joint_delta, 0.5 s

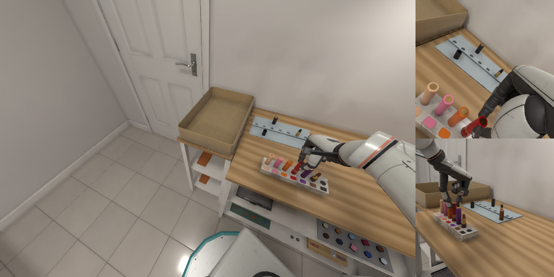R joints -15 -18 130 5 36 -31, 488 163 109, 2 1 -100, 89 45 2, 5, tips 22 48 176, 23 84 178, 9 64 90, -14 61 80, -31 59 73. Torso joints 347. Base. Camera -5 213 611, 46 48 -75, 72 -70 0

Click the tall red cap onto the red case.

R500510518521468495495t502519494i503480493m500499500r500500499l501499500 B500500500
